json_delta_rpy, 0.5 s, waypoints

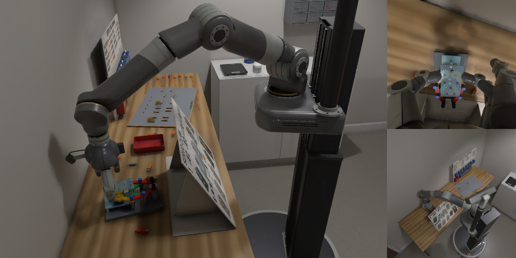R 619 393 952, -1 -2 -100, 43 -90 1, 43, tips 0 -34 159, 30 96 176, 0 32 161, -30 96 176. Base. Camera 222 1142 1611, 14 -86 -50, -99 -14 -4

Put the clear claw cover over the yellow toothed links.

{"arm": {"position": {"x": 1.2, "y": 2.7, "z": -7.0}, "rotation": {"roll": 0.3, "pitch": -0.2, "yaw": -1.1}, "grip": 0.18, "thumb": {"thumb_x": 0.0, "thumb_y": 8.2, "thumb_z": -3.2}, "index": {"index_x": 0.0, "index_y": 0.6, "index_z": -0.3}, "middle": {"middle_x": 0.0, "middle_y": -13.6, "middle_z": -5.2}, "ring": {"ring_x": 0.0, "ring_y": -0.1, "ring_z": 0.1}}, "base": {"forward": 0.1, "left": 0.0, "turn_left": 0.0}}
